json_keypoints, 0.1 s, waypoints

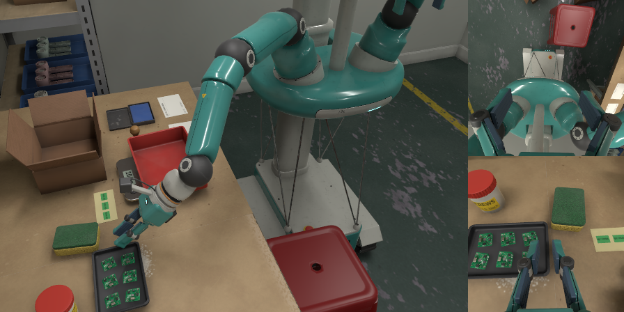R 492 -769 50, -2 -76 -65, -100 2 0, 20. L 371 -23 427, 0 0 -100, 0 -100 0, 96. Camera 1125 -725 789, -72 25 -65, 32 95 1
{"right": {"points": [494.0, -677.6, 128.1, 511.8, -769.2, 50.0, 471.8, -768.3, 50.2]}, "left": {"points": [371.3, -23.2, 547.1, 371.2, -81.2, 427.2, 371.2, 34.8, 427.1]}}

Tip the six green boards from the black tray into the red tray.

{"right": {"points": [493.9, -678.3, 128.2, 512.1, -770.1, 50.4, 472.1, -769.3, 50.5]}, "left": {"points": [370.8, -23.2, 547.3, 370.7, -81.2, 427.3, 370.7, 34.8, 427.3]}}
